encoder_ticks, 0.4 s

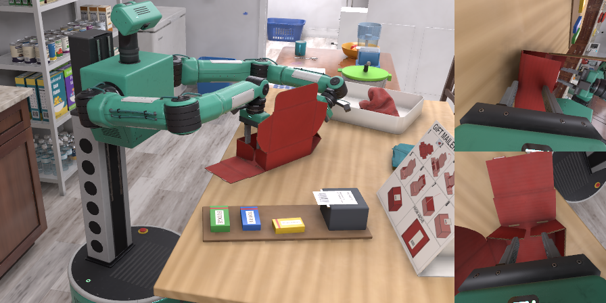R joints 100 13 -93 94 -81 89 13, 544 38 80, 0 -1 -100, -92 39 0, 49. L joints 85 42 -84 58 138 -97 -6, 674 273 80, -33 -73 -60, -26 -54 80, 52. Torso joints 527. Base. Camera 1168 -1549 838, -38 82 -42, 91 42 1
3185,2200,991,3114,1131,3063,2195,49,3017,2531,1097,2713,3621,944,1984,52,527,0,0,2048

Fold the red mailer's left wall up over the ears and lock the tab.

3173,2201,980,3116,1119,3052,2194,46,3075,2557,1051,2864,3501,1050,2059,52,528,0,0,2048
